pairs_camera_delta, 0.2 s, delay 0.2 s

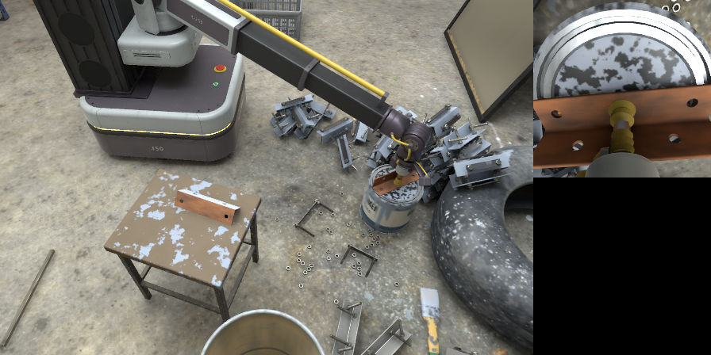R 411 16 1185, 1 65 76, -84 42 -35, 40. Camera 1091, -1 -65 -76

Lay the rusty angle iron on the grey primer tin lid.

position x=-6 y=-43 z=-45 rotation rx=-1.5 ry=+1.9 rz=-1.6
